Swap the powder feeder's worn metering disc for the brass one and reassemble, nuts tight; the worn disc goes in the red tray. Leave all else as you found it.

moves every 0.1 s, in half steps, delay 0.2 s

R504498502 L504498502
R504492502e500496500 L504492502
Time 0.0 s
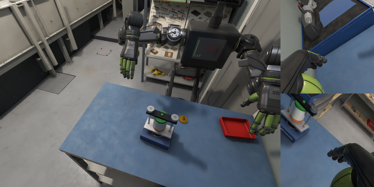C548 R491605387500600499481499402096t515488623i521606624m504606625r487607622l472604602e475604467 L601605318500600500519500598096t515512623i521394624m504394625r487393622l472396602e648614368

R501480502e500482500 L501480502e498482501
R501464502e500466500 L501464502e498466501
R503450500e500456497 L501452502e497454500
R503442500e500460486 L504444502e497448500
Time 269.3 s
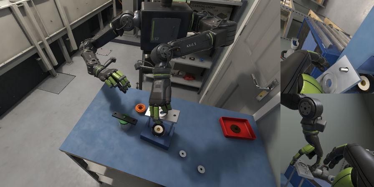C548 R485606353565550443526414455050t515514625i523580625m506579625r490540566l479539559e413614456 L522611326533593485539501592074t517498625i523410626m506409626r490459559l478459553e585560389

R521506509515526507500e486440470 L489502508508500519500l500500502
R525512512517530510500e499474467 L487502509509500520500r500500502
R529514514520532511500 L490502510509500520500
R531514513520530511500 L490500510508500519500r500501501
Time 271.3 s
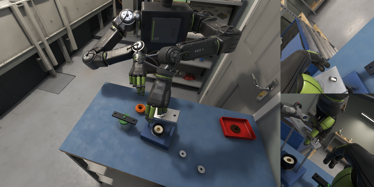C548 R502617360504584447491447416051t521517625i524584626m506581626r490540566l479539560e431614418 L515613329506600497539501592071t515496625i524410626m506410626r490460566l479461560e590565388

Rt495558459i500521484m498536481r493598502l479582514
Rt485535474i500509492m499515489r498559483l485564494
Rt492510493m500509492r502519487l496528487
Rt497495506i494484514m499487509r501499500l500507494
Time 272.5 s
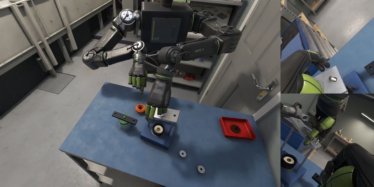C548 R502617360504584447491447416000t527549584i516553626m506544579r490541572l476539567e431614418 L515613329506600497539501592071t515496625i524410626m506410626r490460566l479461560e590565388

R514530488t498498499m500500497 L502498503t500482499i500508500m500510499r500500498l500500498
R521552478t499499499i500499500 Lt500498500i500501500m500502500r500500501l500501500
R526570472i500498499 Lt501478497i499512499m500512498r500500499l500500498
R526574467i500498500 L503498500t500505499i500499499m500497500r500500501l500500501
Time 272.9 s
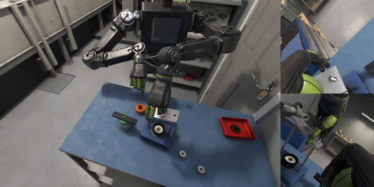C548 R503620359504584447491447416000t521544581i517548624m506543575r490540566l477539560e431614418 L515613329506600497539501592065t515492625i524412626m506413626r490460566l479461559e590565388

R525566466500500500500i500499500e522522499 Lt500506500i500499500
R522554462i500499500e521514492 Lt499508500i501496500m500495500
R517540461i500501500e520510491 Lm500498500
R515530462 Lt500501500
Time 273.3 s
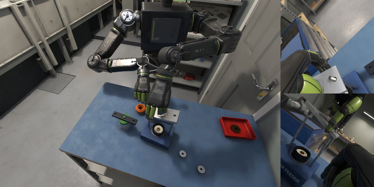C548 R509635351504585447491448415000t521544581i517547624m506543574r490540566l477539560e436621419 L515613329506600497539501592060t515490624i523416625m506415625r490460566l479461559e590565388

R513520466 Lt500499500
R510514476i500502501 Lt500498500
R505506489i500502501
hold
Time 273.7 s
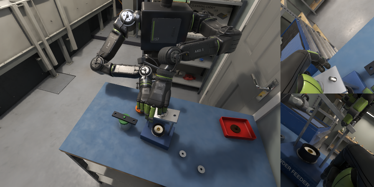C548 R512643342503585447491447415000t521544580i518545624m506543574r490540566l477539560e441623417 L515613329506600497539501592066t515494624i524414625m506413625r490460566l479461560e590565388

hold
R499498498 Lt500496500i500505500m500505500
R497500492 Lt500488500i500512500m500512500
R496500491 Li500512500m500512500
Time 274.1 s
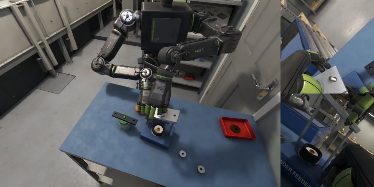C548 R512644341504585447491447416000t521544580i518547624m506543574r490540566l477539560e441623417 L515613329506600497539501592065t515493624i524414625m506413625r490460566l479461560e590565388

R495500493 Lt500497500i499501500m500501500
Lt502477496i498509498m500509497r500500498l500500498
R501498502 Lt504457488i498519496m499518494r500500497
Lt505448481i498526494m499524492l501500497
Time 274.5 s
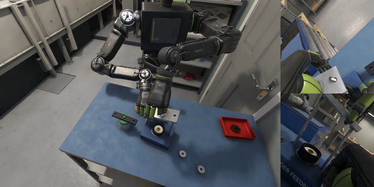C548 R511645339504585447491447415000t521544580i518547624m506543574r490540566l477539560e441623417 L515613329506600497539501592055t515489625i524420626m506420626r490460566l479461560e590565388

Lr500500497l501499497
Lt505448479i498529493m499528491r500500497
R501504502 Ll501499498
R501510502 Lr500500497l500500498
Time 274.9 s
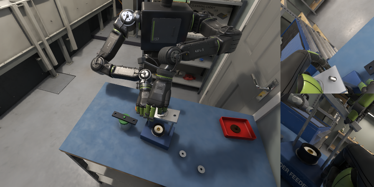C548 R511645339504585447491447416000t521544580i518547624m506543574r490540566l477539560e441623417 L515613329506600497539500592051t515486624i524420625m506419625r490460562l479460556e590565388

R501512502
R501514502i499500500 Lt505450481i497528494m500526492r500499497l500500498
R501518502 Lt505452482i497526494m500525492l500499498
R501524502 Lt504455485i497525495m500524493
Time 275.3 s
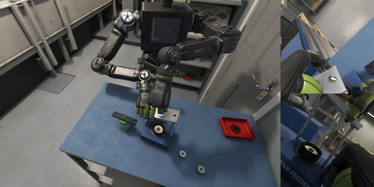C548 R511646338504584446490447416000t521544580i518548625m506543574r490540566l477539560e441624417 L515613329506600497539500592051t515486625i524420625m506420625r490460559l479460554e590565388

R500528500 Lt504457486i498524495m499523493r499499498l500499498
R500532500 Lt504458486
Lt504459487m499522493l500499499
Lr500498499
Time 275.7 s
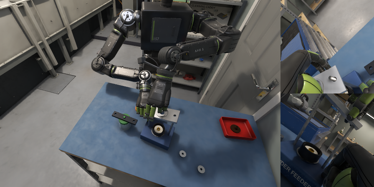C548 R511646339504583445490446417000t521544580i517549625m506543574r490540566l477539560e441624418 L515613329506600497539501592052t515486625i524420625m506419625r490459557l478459552e590566388

Lt504457486m500523493
Ri500498499
Lt504456485i498525495m500524493
R500534500 L501494502
R500538500i500499500 L501492502
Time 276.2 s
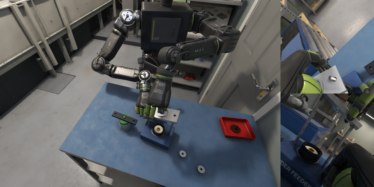C548 R511646339504583445490445417000t521544580i517549625m506543574r490540566l477539560e441624418 L515613329506600497539501592052t515486624i524420625m506419625r490457556l478458551e590566388

Ri499500500 L501488502
Ri500499500 L501484502
Ri501496499 L500480500t504458486
L500476500
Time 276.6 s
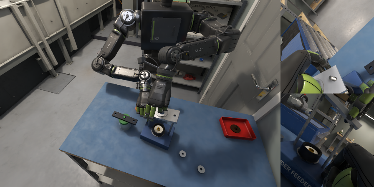C548 R511646339504583444490445417000t521544580i517550625m506543574r490540566l477539560e441625418 L515613329506600497539500592052t515485624i524419625m507419626r490457556l478458551e590566388

Ri501495498 L501474502
L501470502i497524495m499523493
Ri501495498
hold
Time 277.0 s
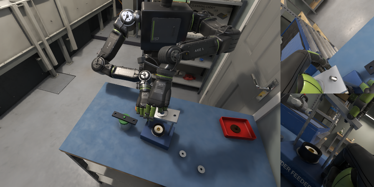C548 R511646339504583444490445417000t521544580i517549625m506543574r490540566l477539560e441625418 L515613329507600497539500592052t515486625i525419626m507419626r490457556l478458551e590565388

hold
R501538502i501495498 L500470500t504456485i498525495
L500468500
L500466500
Ri501493498 L500464500
hold
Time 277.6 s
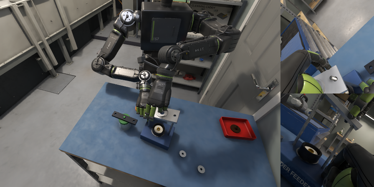C548 R511646338504583444490445417000t521544580i517549625m506543574r490540566l477539560e441625418 L515612329507600498539499592052t516485625i525419626m507418626r490457556l478458551e590565388

Ri501494498 L500468500
Ri501494498 L502494499t497524507i501489503m500493503r500503510l501503509
L501498494
R499538498i501492497 Li501488503r500502509
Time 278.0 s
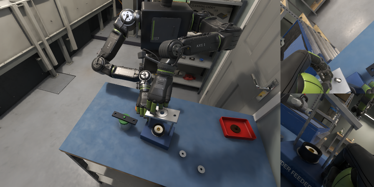C548 R511646339504583444490445417000t521544580i517550625m506543574r490540566l477539560e441625418 L515607330506600497539501592000t518447613i523440622m506440619r490457556l478458551e590563388

L502500496r500500502l500500502
R500540500 Lr500500501
Ri501492497
Lt500507500i500494500m500493500
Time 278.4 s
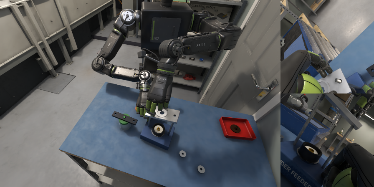C548 R511646339504583444490444417000t521544580i517550625m506543574r490540566l477539560e441625418 L515607329506600497539501592037t515479624i524427625m507427625r490460565l479461560e590563388

Lt500515500i500485500m500485500
Ri502491496
Ri502490496 Lm500491500
hold
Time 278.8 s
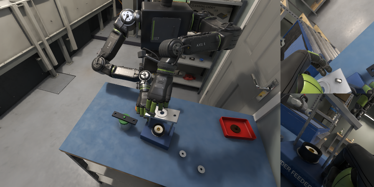C548 R511646339504583444490444418000t521544580i517550625m506543574r490540566l477539560e441625418 L515607329506600497539501592049t515485624i524421626m507421625r490460566l479461559e590563388

Ri502489496
hold
Ri501491496
Ri501489495
